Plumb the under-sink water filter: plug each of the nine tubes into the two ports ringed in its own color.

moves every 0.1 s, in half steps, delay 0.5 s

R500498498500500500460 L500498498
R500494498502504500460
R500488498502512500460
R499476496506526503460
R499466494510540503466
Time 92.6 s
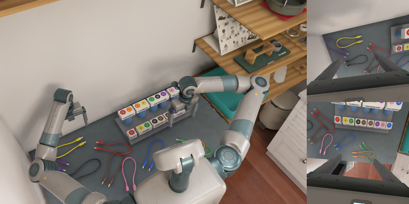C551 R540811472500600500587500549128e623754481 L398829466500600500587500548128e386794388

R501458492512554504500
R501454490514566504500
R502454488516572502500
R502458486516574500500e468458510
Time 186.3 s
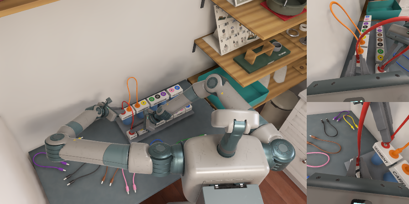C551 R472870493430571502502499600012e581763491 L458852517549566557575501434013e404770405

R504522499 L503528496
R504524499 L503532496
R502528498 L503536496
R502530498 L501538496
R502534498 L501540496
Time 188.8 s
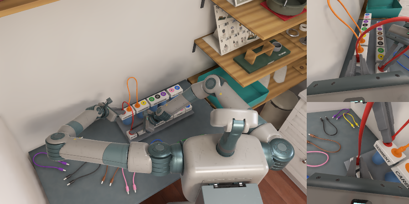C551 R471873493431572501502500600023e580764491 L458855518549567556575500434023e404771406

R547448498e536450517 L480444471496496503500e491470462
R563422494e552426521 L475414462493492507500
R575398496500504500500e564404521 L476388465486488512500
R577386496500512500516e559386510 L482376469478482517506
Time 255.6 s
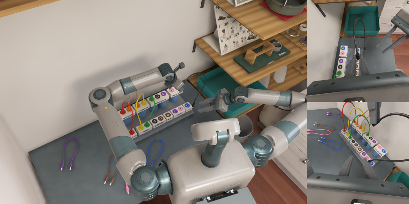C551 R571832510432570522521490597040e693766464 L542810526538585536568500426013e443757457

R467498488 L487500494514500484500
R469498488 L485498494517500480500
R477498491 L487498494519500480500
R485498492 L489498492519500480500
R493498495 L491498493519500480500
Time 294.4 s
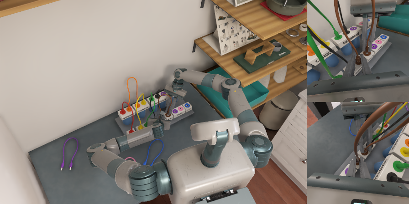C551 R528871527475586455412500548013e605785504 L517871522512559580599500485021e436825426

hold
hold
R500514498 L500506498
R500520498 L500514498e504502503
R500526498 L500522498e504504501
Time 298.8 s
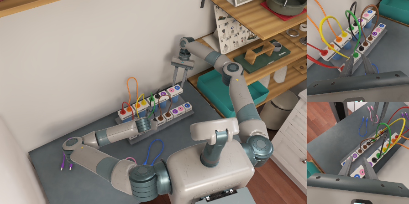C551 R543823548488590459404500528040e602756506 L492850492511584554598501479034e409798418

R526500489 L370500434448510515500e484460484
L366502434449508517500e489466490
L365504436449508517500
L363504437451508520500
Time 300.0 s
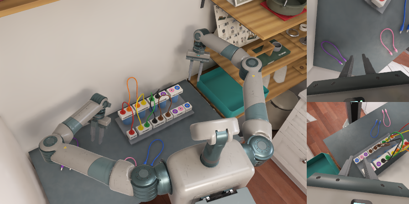C551 R562814547493592462402500517040e620748505 L420853459486592464592499461034e397776406

L459560490487504510500
L480542497493504507500
L494522501497502504500
hold
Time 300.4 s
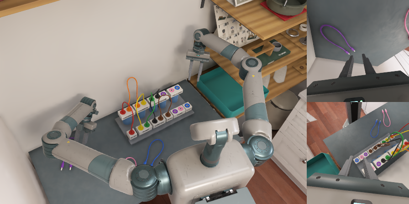C551 R562814547493592462402500517040e620748505 L397862453475580445591499458034e399775412

hold
hold
hold
hold
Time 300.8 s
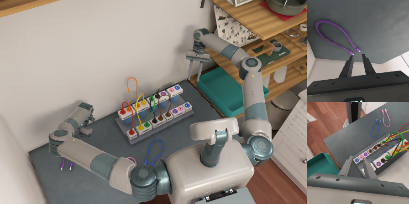C551 R562814547493592462402500517040e620748505 L392871452471575441590500456034e403780416

L502498498
L504498499
hold
hold
R502500498
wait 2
R503498496 L497504492
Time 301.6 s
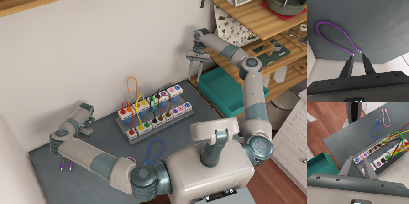C551 R562814547493592462402500517040e620748505 L392871452471575441590500456034e403781416

L494514483
L488526470
L483536461
L481544459
L483550461
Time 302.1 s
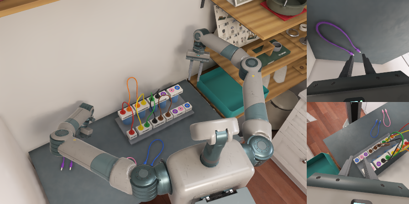C551 R562814547493592462402500517040e620749505 L392872452471575441590500456034e403781416

L488548470500498500500
L493544479
L495532489
L499520494
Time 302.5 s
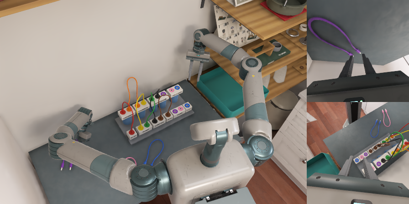C551 R562814547493592462402500517040e620749505 L389878446471575441590500456034e401784412

L500508498
L502502498
hold
L502498498500500500466
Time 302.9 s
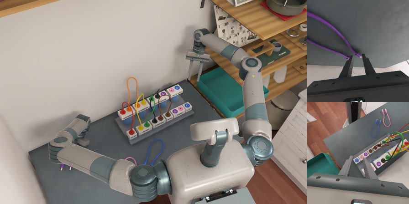C551 R562814547493592462402500517040e620749505 L387887442472575440590500457034e402788411

hold
hold
hold
hold
hold
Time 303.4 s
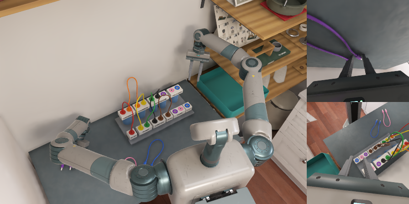C551 R562814547493592462402500517040e620749505 L387888442471575440590500457034e402789411

L502486498
L502472498e497482504
L504444499
L506418499
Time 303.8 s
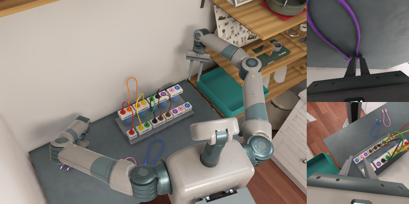C551 R562814547493592462402500517040e620749505 L387888442471575440590500457013e402789411

L512388500
L518368500
L528356502e484416496
L538352503e491394505
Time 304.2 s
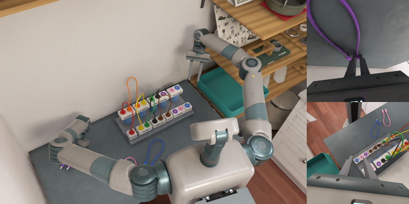C551 R562814547493592462402500517040e620748505 L387884442471575441590500456013e401786410

Re488504502 L552352507e502382518
L564356506e509388521
L578366508e518400531
L590374508498500500500e524402531
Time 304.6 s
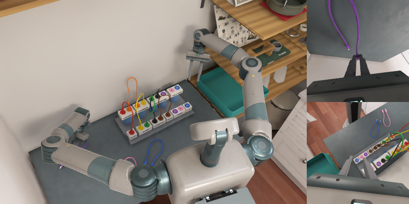C551 R562814547493592462402500517040e620749505 L390862442471576441590500456013e396774405

L599380501500502500500e528406532
L606388490502506498500e524418519
L614402477506508497500e525416511
L621416470509512493500e525420507
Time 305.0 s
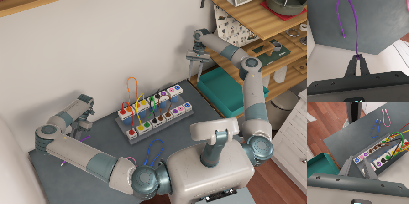C551 R563814547493592461402500517040e620749505 L400837444471576441590500456013e396753407

L629432473516514488500e524430503
L633442485524516483500e518444498
L634452508531516476500
L631458532538514471500
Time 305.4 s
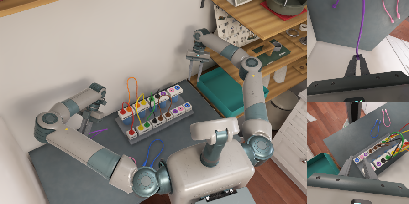C551 R562814547493592461402500517040e620748505 L418816443469577444588501453013e400737409

L628462551541512467500
L626464565543512465500
L625468575543512465500
L623470579543510463500
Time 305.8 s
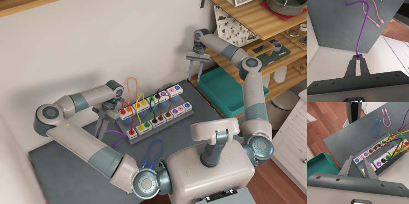C551 R563814547493592461402500517040e620749505 L441805440471586459583501444013e404725409

L622470583541508463500
L622470585541508463500
L624470587541508463500
L626472587542508461500e512516532
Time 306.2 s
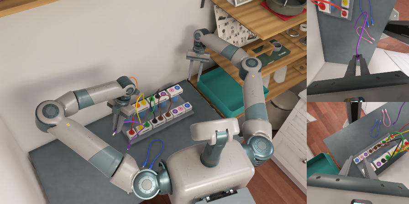C551 R563814547493592462402500517040e620749505 L464799451486598484578501438013e406721410

R502494498500502500500 L626470587542508461500e514518534
R502490500498506500500 L626468587540508461500e513524538
R504484503494514497500 L624466585540508461500e516532545
R504480503492522497500 L624466585540508461500e520536549
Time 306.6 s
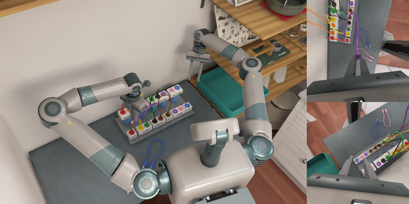C551 R563814547493592462402500517040e620749505 L485794466507599509575501434013e408722415

R502478502488530496500 L624464585540506461500e523540554
R502474502486536496500 L624462585538506461500e531546559
R498472502482542496500 L618458582533506464500e536544561
R492472497480546497500 L607460579526506471500
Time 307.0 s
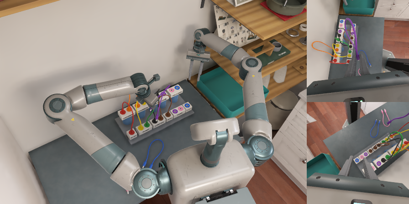C551 R563813547492592461402501521040e620748505 L507789482530590531572500430013e411725421

R487476492480548499500 L587464570519504482500
R483484488482546500500 L569470560
R482490483484540502500 L549476543
R482496481486534502500 L533484527
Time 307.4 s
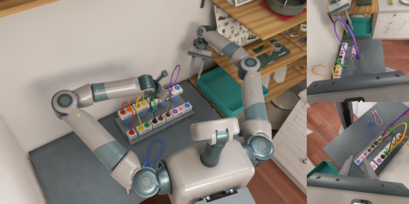C551 R563809548485588455409506541040e618748505 L528783497550572548569500428013e417731431

R482500481488528502500 L515490512
R484502486492522501500e512504498 L504494503500500498500
R485500488494516501500e506504499
R489500490 L498498498
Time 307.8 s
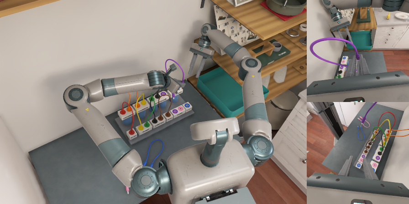C551 R560806548472583451425513564040e621750505 L542777508556565552568500426013e425733441

R495500493498506502500
hold
hold
hold
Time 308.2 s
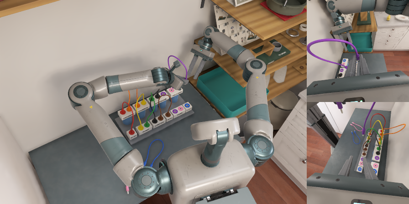C551 R557806545464579451435516574040e626751505 L544776510556564552568500426013e427732442

hold
L499498496
hold
R499498494 L499498494
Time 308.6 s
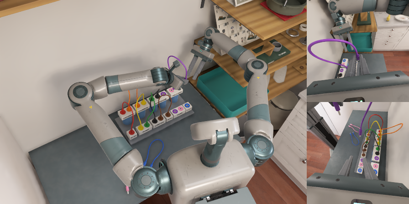C551 R557806545462579451437517576040e627751504 L544776511557564552568500426013e427733442

R497496494 L497498494
hold
R497496496 L497498496
hold
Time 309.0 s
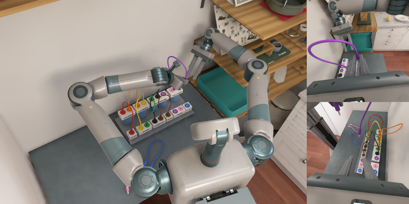C551 R557806545462579451437517576040e627751505 L544776510557564552568500426013e427733442

hold
hold
hold
hold
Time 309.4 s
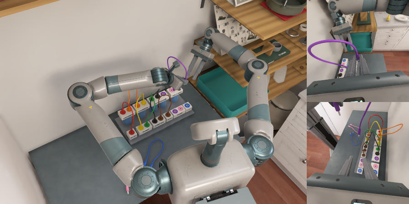C551 R557806545462579451437517576040e628751504 L543776510557564552568500426013e427733442

hold
hold
R491494491502496500500
R482488485502494500500
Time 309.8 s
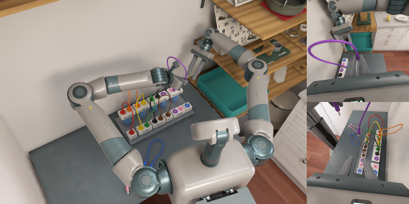C551 R556806545462579451437517576040e627751504 L543776510557564552568500426013e427733442

R467478475502488498500
R458470466502482498500
R449466461502474498500
R445466456502472500500e435482505
R443468456502472500500e435482501
R446470454502476500500e441480500
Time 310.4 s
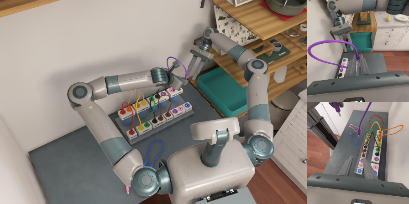C551 R555805543463579451435516574040e626750505 L543776510556564552568500426013e427733442

R446480448502484500500
R451494443
R459512442
R469526447500500500497
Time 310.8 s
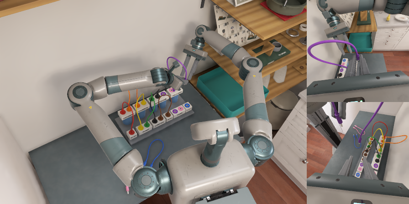C551 R545800537472580447424516563040e617747505 L543776510556564552568500426013e427733442

R476532454
R481530463500500502496
R487522474
R494512483
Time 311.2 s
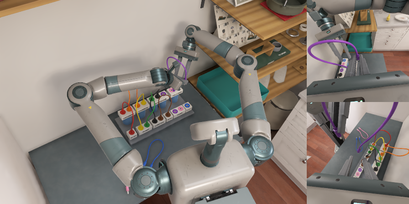C551 R536797528477580445419515556040e614745505 L543776510557564552568500426013e427733442

R497504490500502500500
hold
hold
R500500498500500500467
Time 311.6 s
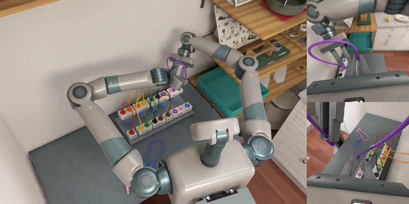C551 R531803520477580445419515556033e616748506 L543776510557564552568500426013e427733442

Re492496499
hold
hold
R501496496
